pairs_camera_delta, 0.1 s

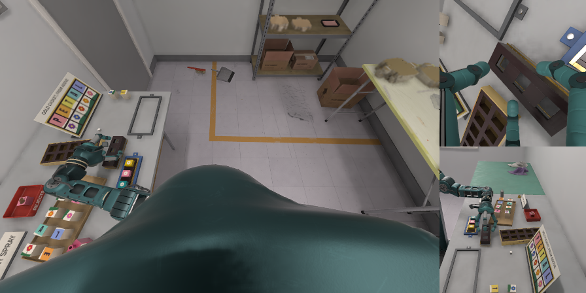R -516 7 688, 0 -24 97, 1 97 24, 73, tips 0 -45 153, 39 23 152, -39 22 153. Base. Camera 678, 0 -45 -89

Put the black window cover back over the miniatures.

position x=+0 y=-3 z=+12 rotation rx=+0.0 ry=-0.6 rz=-0.2 grip=-1 thumb thumb_x=+0 thumb_y=+0 thumb_z=+0 index index_x=+0 index_y=+0 index_z=+0 middle middle_x=-1 middle_y=+1 middle_z=-1
